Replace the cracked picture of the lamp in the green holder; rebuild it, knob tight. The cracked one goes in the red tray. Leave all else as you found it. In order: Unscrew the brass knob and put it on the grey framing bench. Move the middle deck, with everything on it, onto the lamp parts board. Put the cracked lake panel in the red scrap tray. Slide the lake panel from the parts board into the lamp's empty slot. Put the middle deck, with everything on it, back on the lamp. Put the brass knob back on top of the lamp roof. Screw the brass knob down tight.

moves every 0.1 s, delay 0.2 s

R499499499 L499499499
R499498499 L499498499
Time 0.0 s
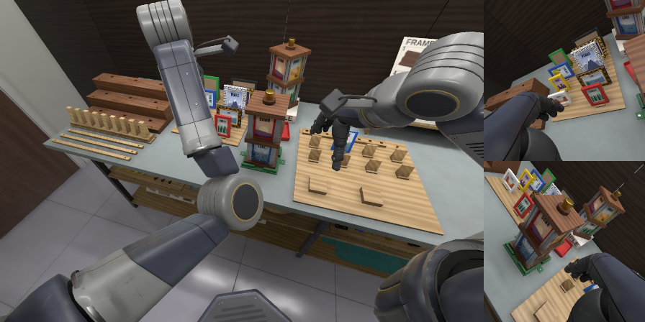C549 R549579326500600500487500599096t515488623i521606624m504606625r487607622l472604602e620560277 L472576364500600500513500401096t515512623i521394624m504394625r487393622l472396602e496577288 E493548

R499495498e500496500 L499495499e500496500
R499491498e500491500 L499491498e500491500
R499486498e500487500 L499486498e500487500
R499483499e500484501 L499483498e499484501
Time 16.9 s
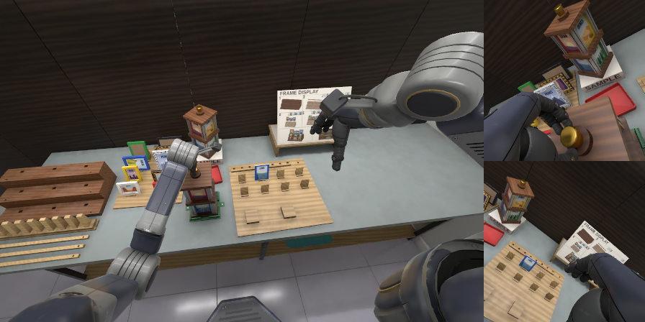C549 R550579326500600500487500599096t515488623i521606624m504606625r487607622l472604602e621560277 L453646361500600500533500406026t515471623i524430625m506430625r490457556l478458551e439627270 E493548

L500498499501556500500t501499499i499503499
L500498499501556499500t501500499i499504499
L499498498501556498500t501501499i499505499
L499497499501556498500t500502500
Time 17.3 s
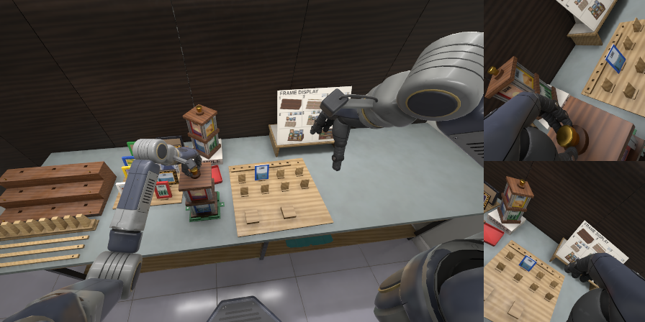C549 R550579326500600500487500599096t515488623i521606624m504606625r487607622l472604602e621560276 L453646361499600499452498412025t516470622i524429625m506430625r490457556l478458551e430626268 E493548

L499497499501556499500t500502501
L499497499501553499500t499502503i500498501m501500500r500503511l501503509
L499497499501548499500t499501502
L499497499501543499500r500502509
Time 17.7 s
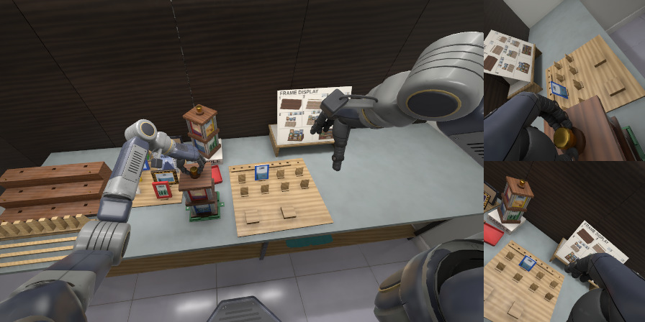C549 R550579326500600500487500599096t515488623i521606624m504606625r487607622l472604602e621560276 L453646360499600500403498476026t516471622i524431625m506429625r490457556l478458551e424613281 E493548

L500497498500528499500t500499500i500502500m500502500l500500502
L500498498500509499500t501489497i499507499m500507498r500500499l500500499
L499499498500487500500t502476491i499514496m499513495r500500497l500500497
L498499498500469500500t504466484i498518494m499518492l501500497
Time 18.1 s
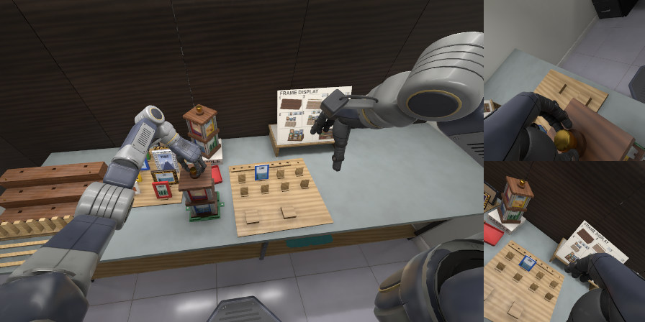C549 R550579325500600500487500599096t515488623i521606624m504606625r487607622l472604602e621560276 L454646361500600500404500528028t515472624i524430626m506429626r490460566l479461560e427597295 E493548

L498499498501458499500t503469486i498514495r500500497
L499498498501451499500t502477492i498511497m500515495r500500497l501499497
L499498499501447500500t502479493e499537462
L499498500500446500500t502475490i499513496m499517494r500500497
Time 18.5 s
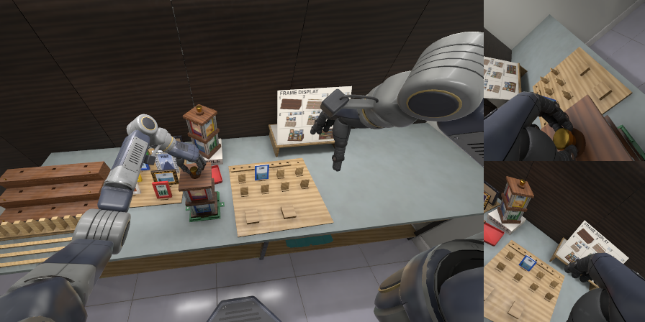C549 R550579326500600500487500599096t515488623i521606624m504606625r487607622l472604602e621560276 L454646360500600500402500479020t516467623i523434624m506430625r490460563l479461557e424609286 E493548

L499499500500445499500t503472487i498515495m499519492r500500497l500500498
L499499500501445499500t503471487l500500498
L498499500501446500500t502471487r500499497l500500498
L498499500500446500500t502472488l500499498
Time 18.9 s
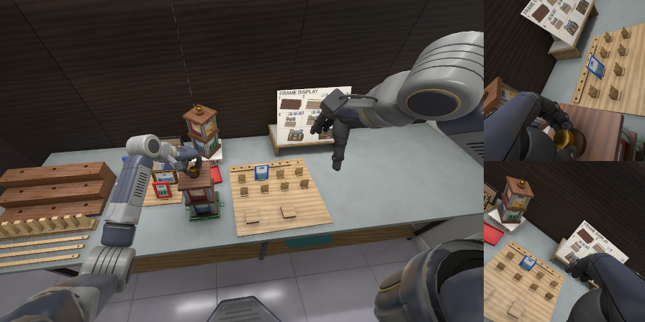C549 R550579326500600500487500599096t515488623i521606624m504606625r487607622l472604602e621560277 L453646361500600500449500414020t516467623i524434625m506431625r490460559l479460554e426623271 E493548

L497499500500445500500m499518493
L497499500500445500500
L497499499500445501500t501473488i498514496r499499499l500499499
L497500498500445501500
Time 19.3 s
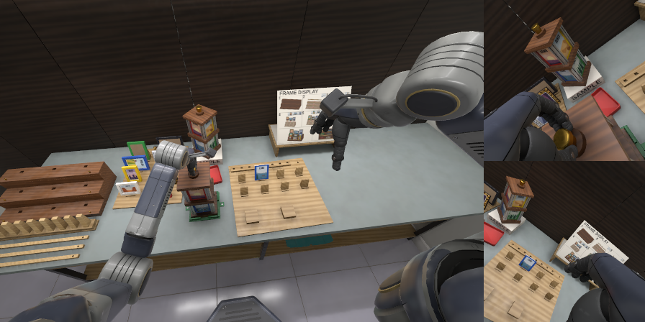C549 R550579326500600500487500599096t515488623i521606624m504606625r487607622l472604602e620560277 L454646361501600500529499404020t516467623i523434625m507431625r490459557l479459551e435628267 E493548

L497500498501445501500e524478533
L498499497500445500500t501474489i498513496m499517493r500498499
L498499496500452500500t501475490
L498499496500473501500
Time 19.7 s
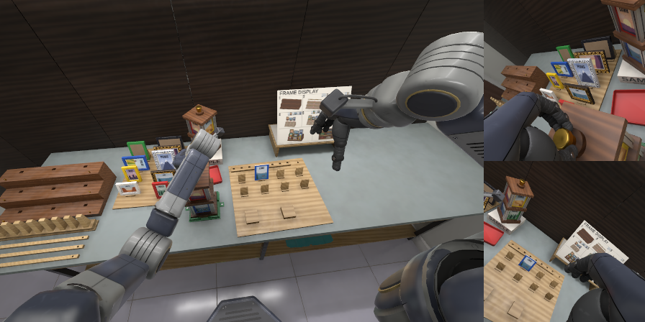C549 R549579326500600500487500599096t515488623i521606624m504606625r487607622l472604602e620560276 L453646361500600501590500457019t516467623i523435625m507431625r490458556l478458551e445621278 E493548

L498499496500491501500t500475490i499512496
Lt500475490m500516494
hold
L497500498
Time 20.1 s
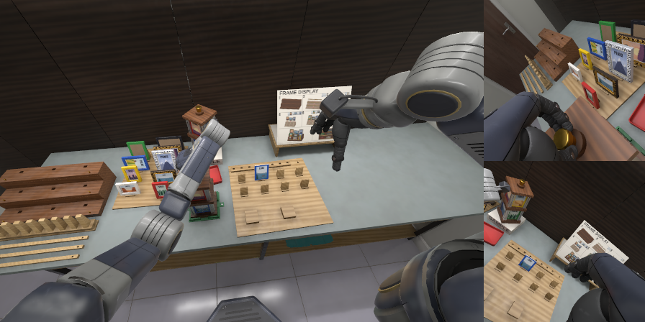C549 R549579325500600500487500599096t515488623i521606624m504606625r487607622l472604602e620560276 L454645360500600501600500491020t516468623i524435625m506431625r490457555l478458550e452614286 E493548

Lt500476491i498510497m499515494
Lt500477491
hold
Lm499514494
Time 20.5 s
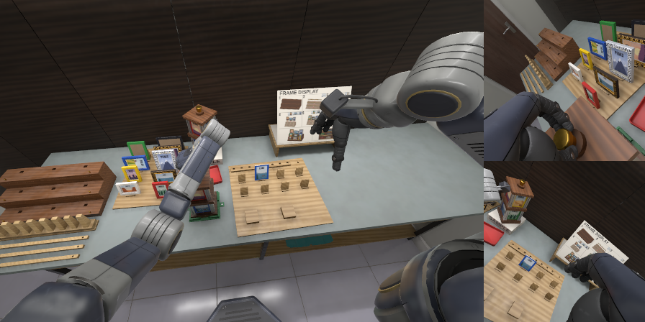C549 R549579325500600500487500599096t515488623i521606624m504606625r487607622l472604602e620560276 L454646361500600501600500492020t516468623i524435625m507432625r490457555l478458550e452614286 E493548

hold
Lt499487496i499505498m500508497
Lt500499500i500501500m500501500
Lt500501500i500499500m500499500
Lt500502500i500497500m500497500
Lt499501499i500496500m500496500
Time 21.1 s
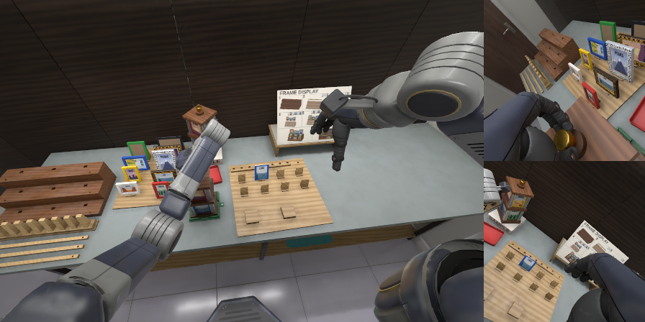C549 R549579325500600500487500599096t515488623i521606624m504606625r487607622l472604602e620560276 L454646361500600501600500491022t517470624i524435625m507431625r490457555l478458550e452614286 E493548

Lt498500499m500498500
Lt498497499i500499500
Lt498496499i500501500
L498500499500511499500t498495499i500501500
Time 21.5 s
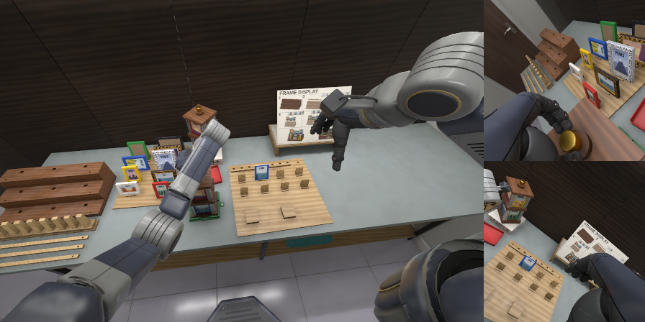C549 R549579326500600500487500599096t515488623i521606624m504606625r487607622l472604602e620560276 L453645361499600501600501492032t518476624i524431625m506428625r490457555l478458550e452614287 E493548

L498500499500533499500t498494499
L497500499500549500500
L497500498500555500500t498494498
L498500497500556500500e471520469
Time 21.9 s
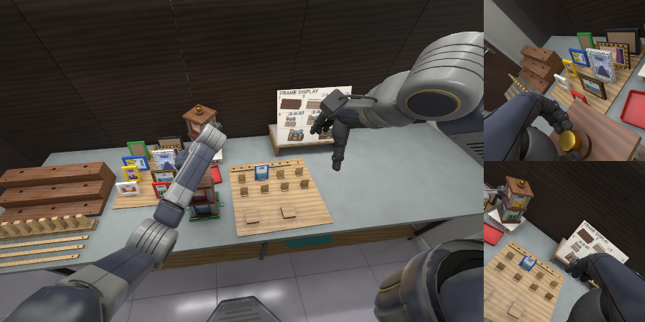C549 R549579326500600500487500599096t515488623i521606624m504606625r487607622l472604602e620560276 L453645361500600501592500461030t517475624i524432625m506429625r490457555l478458550e449618283 E493548

L499500498500556500500
L500500500500556500500t500496499
L501499500501556500500t500498500
L501499499501556499500t501499500
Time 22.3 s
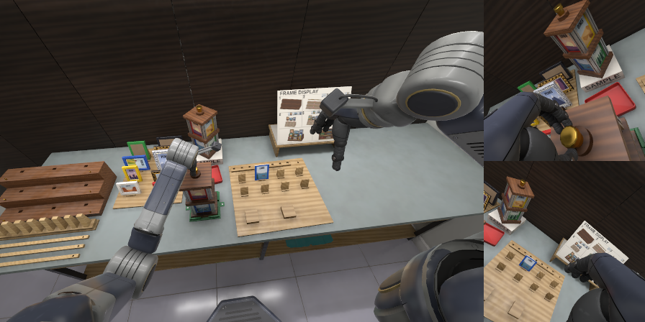C549 R550578326500600500487500599096t515488623i521606624m504606625r487607622l472604602e621560277 L453646361500600499533499406027t515471622i524430625m506429625r490457555l478458550e438627270 E493548

L500498498501556499500i499503499
L499497498502556499500t501500500i499504499
L499498499501556499500t501501501
L499498499501556498500t501502501i500505499
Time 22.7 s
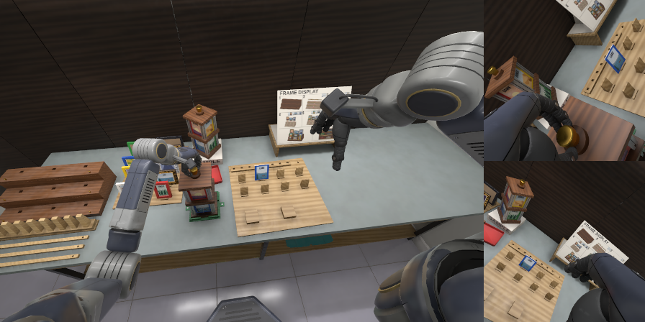C549 R550579326500600500487500599096t515488623i521606624m504606625r487607622l472604602e621560276 L453646361499600499452498412026t516470622i524429625m506429625r490457555l478458550e429626268 E493548

L499497499501556498500t500502501i500505499
L500497499501553499500t499499501i500499500m500505500r500503511l501503509
L500497499501548499500t499499501i500497501m500501500
L499497498501543499500t499498501r500502509
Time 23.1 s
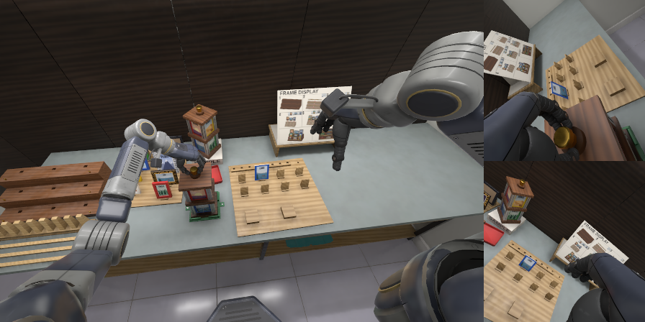C549 R550578326500600500487500599096t515488623i521606624m504606625r487607622l472604602e621560276 L453646361499600500403499477027t516472623i524431625m506428625r490457556l478458551e423613281 E493548

L499497498500528499500t500496499i500503500m500503499r500500502
L500498498500509499500t501483494i499511497m500510496r500500498l500499498
L499499498500487500500t503470487i498517495m499517493r500500497l501500497
L499499498500469500500t503468485i498515495m499518492r500500497
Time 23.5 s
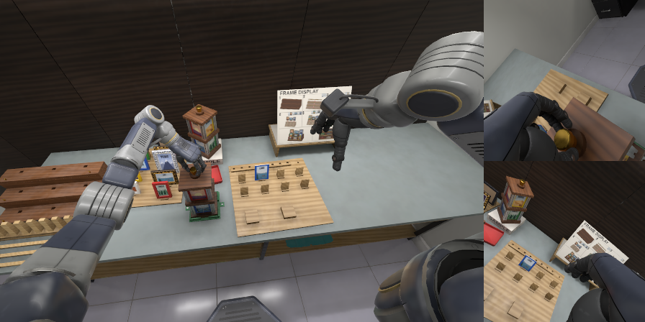C549 R550579325500600500487500599096t515488623i521606624m504606625r487607622l472604602e621560276 L453646361500600500404500528025t516470624i524430625m506429626r490460566l479461559e427597295 E493548

L499498498501458499500t503472488i498513497m499517494r500500497l501499497e485539466
L499497498501451499500t502479492i499510498m500514495r500500497l501500497
L500497499501447500500t501481493m500515495
L500497500501446500500t501479492i498512496m500516494r500500497l500500498
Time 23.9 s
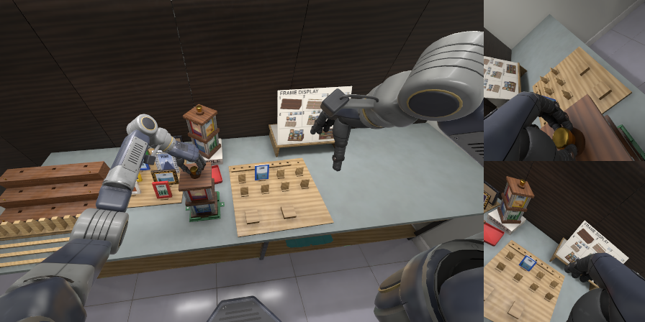C549 R550578325500600500487500599096t515488623i521606624m504606625r487607622l472604602e621560276 L453646360499600500402499479018t516465622i523434625m506431625r490460562l479461555e423608286 E493548

L500497500501445499500t501476490i498514496m499518493l500499498
L499497500501445499500t502474488i498514495m499519492r500499497
L499497500501446499500i498513496m499517493l500499499
L498497500501445500500t502475489i498512496m500516493l500499499
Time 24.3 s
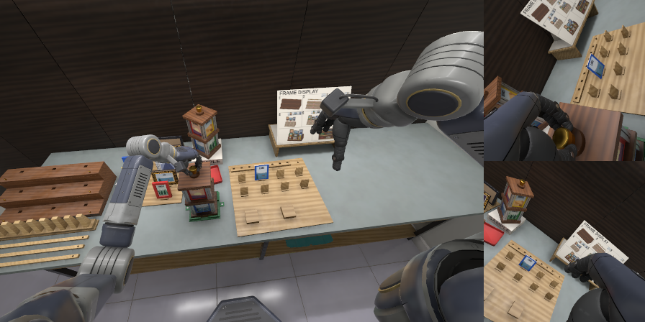C549 R550578326500600500487500599096t515488623i521606624m504606625r487607622l472604602e621560277 L453646360500600500449500414018t516466623i524435624m506432625r490460559l479460553e425623270 E493548

L498497500500445500500t501476490i498511497r499499499
L498497500500445500500m500515494l500499499
L498497500501445501500t501478491i498510497m500514494r500499499
L498498499501445501500t500479492i498509497r500499499e521483530
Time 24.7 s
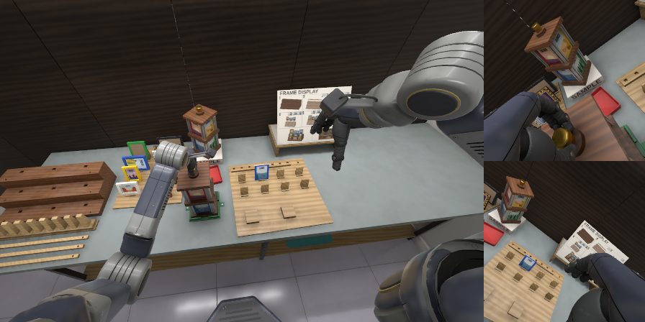C549 R550578326500600500487500599096t515488623i521606624m504606625r487607622l472604602e621560277 L454646361501600499529499404017t516466623i524436624m506432625r490459557l479459552e435628267 E493548

L498498498500445501500t500481492m500513494
L497497498500445501500t500481493i498508498m499513495r500499499
L498497497500452500500t500488496i499505499m500508497
L499497496500473500500t500497500i500501500m500502500
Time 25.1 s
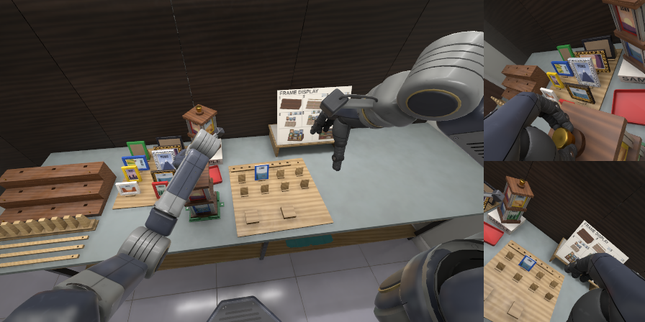C549 R550579326500600500487500599096t515488623i521606624m504606625r487607622l472604602e621560276 L453646361500600500591500458017t516466623i524436624m506433625r490458556l478458551e444621279 E493548

Lt500501500i500499500m500499500r500501500
Lt500501500i500497500m500497500
Lt500502499i500496500m500496499
Li500497500m500496500
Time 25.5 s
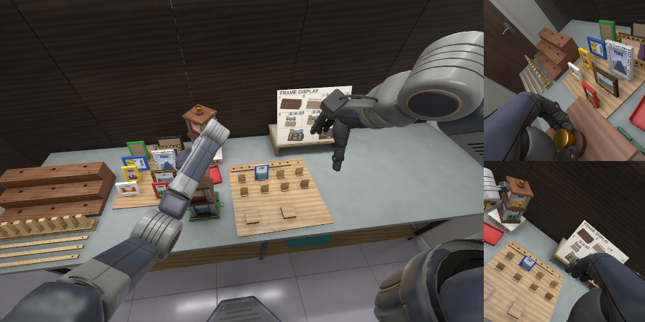C549 R549579325500600500487500599096t515488623i521606624m504606625r487607622l472604602e620560276 L453645360500600500600500491022t517469624i524434625m506431626r490458556l478458551e452614286 E493548

Li500498500m500499500
Lt498495498i500501499m500501500
L497501500500507500500i500501500
L497501500500528500500t498494498
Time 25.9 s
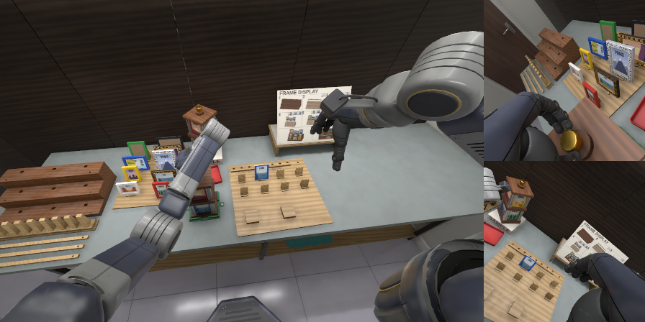C549 R549579326500600500487500599096t515488623i521606624m504606625r487607622l472604602e620560276 L453645361500600500600500491031t517475624i524430625m506428625r490458556l478458551e452614287 E493548

L497501498500547500500t499493498
L497501496500555500500t499492499
L497500497500556500500t499492499e470521468
L498500498500556500500
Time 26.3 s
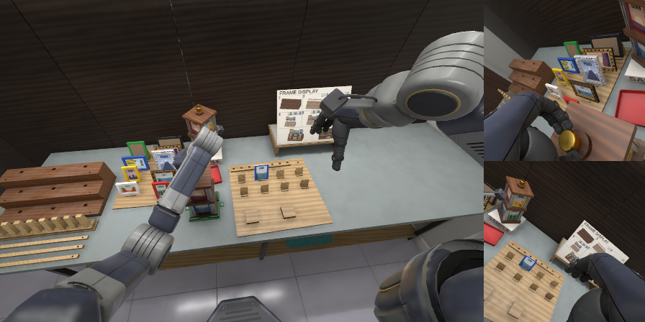C549 R549579326500600500487500599096t515488623i521606624m504606625r487607622l472604602e620560276 L453645361500600500584500446029t516474623i524432625m506429625r490458556l478458551e446620280 E493548

L499501499500556499500t499493498
L501501500501556499500t500495499i500502499
L501500499501557499500i500503499
L501499498501557499500i499504499
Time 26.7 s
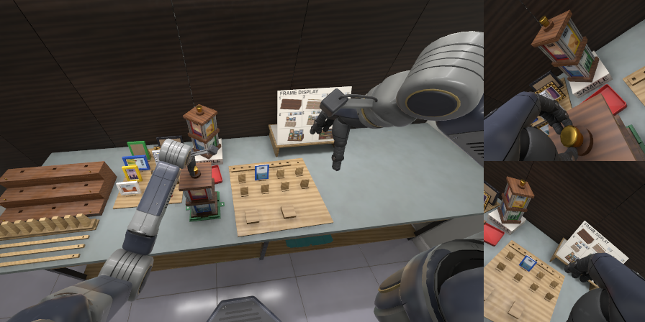C549 R550578326500600500487500599096t515488623i521606624m504606625r487607622l472604602e621560277 L453645361500600499517499402025t515469623i524429625m506429625r490458556l478458551e435627269 E493548

L501499498501556499500t501498499i499505499
L501499498501556499500i499506499
L501499497501556499500t502499500i500507499
L500498497501555499500t502500500i500508499
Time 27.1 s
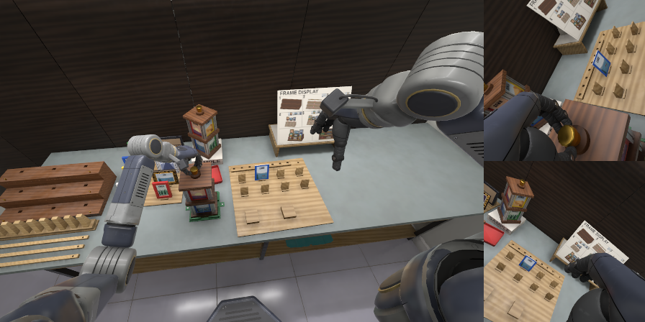C549 R550579326500600500487500599096t515488623i521606624m504606625r487607622l472604602e621560276 L453646361499600499438498422025t515468622i524428625m506429625r490458556l478458551e427624270 E493548

L500498497501554498500t500504502i499502500m500501500r500501510l500502509
L500498498501549498500t501490498i498506499m500509498r500501508l501502507
L499499498501544499500t502476492i498512497m499515495r500500504l500501504
L499499498500532499500t503469486i498516495m499518493r500500497l501499498
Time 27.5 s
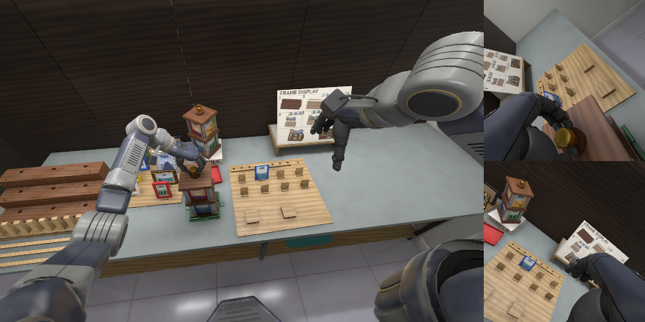C549 R550579326500600500487500599096t515488623i521606624m504606625r487607622l472604602e621560276 L453646361499600500400499491026t516471623i524431625m506428625r490460561l479460555e423609285 E493548

L500498498500514499500t503471487r500500497
L500498497500492500500t503469486i498517495m500520492r500500497l501499498
L499498497501472500500r500500497l500500498
L499498497501460499500t502470486l500500498e483538467
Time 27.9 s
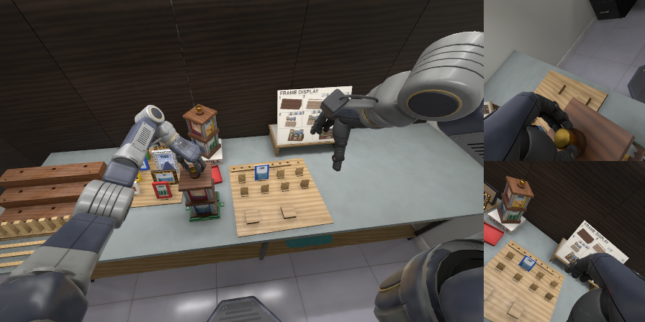C549 R550579325500600500487500599096t515488623i521606624m504606625r487607622l472604602e621560276 L453646360500600500404500526021t516467623i523433625m505431625r490459561l479460555e427596296 E493548

L499498498500452499500r500499497l500500498
L499499499500447500500
L499499499501445500500t503472487i498516495m500519492l500499498
L499498500501445499500
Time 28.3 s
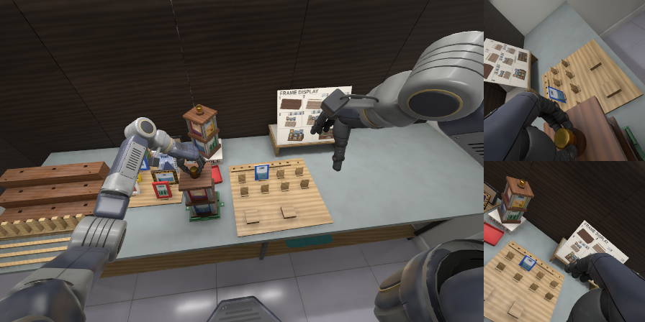C549 R550578326500600500487500599096t515488623i521606624m504606625r487607622l472604602e621560276 L454646360499600500407499464020t516467623i524433625m505430625r491459558l479459553e422611283 E493548

L499499500501446499500t502473488i498515495r499499499
L498499500501446499500
L498499500500445500500
L498499500500445500500t501473489m500518493r500499499
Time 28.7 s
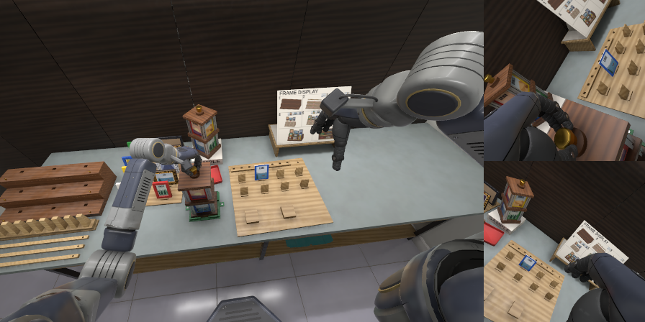C549 R550578326500600500487500599096t515488623i521606624m504606625r487607622l472604602e621560277 L454645361500600500464500407020t517467623i524433625m506430625r490458556l478459551e426625269 E493548

L498499500501445500500i498514496
L497499500501445501500
L496500499500445501500t501474489e521484529
L497500498500445500500e523478533
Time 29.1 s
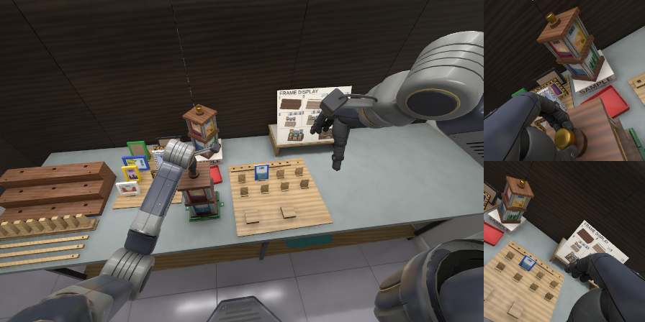C549 R550579326500600500487500599096t515488623i521606624m504606625r487607622l472604602e620560277 L454645361501600500545500411021t516468623i525434625m507431626r490457556l478459551e436627269 E493548

L497500498500445500500t501475490i497512496m498517493
L498500497500449501500
L498500496500468501500
hold
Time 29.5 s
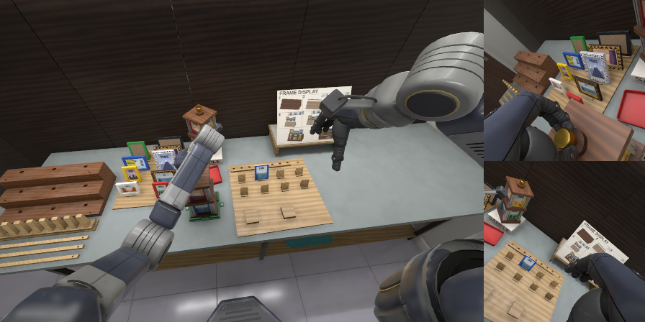C549 R549579326500600500487500599096t515488623i521606624m504606625r487607622l472604602e620560276 L453645361501600501596499472021t516468623i524434625m506431626r490457556l478459551e446618282 E493548

Lt501474489
hold
hold
hold
